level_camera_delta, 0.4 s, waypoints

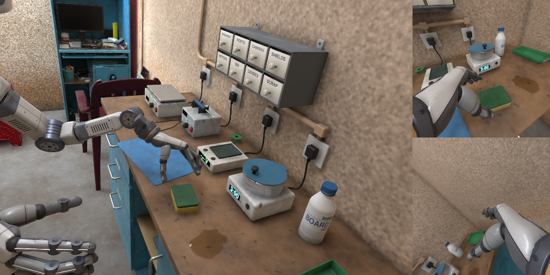R -146 324 296, 87 11 48, 49 -12 -87, 96, tips 15 -12 123, 21 106 124, 4 106 125, -13 107 122, -28 104 102. L -17 504 681, 31 82 -49, -94 17 -30, 86, tips 15 4 124, 21 -95 127, 4 -98 125, -12 -99 122, -28 -98 106. Camera 583, 5 48 88, 99 -11 0

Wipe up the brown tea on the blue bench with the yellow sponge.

R500500500 L512538476500500500498t500499500i500496498m500502500r500502500l500501500
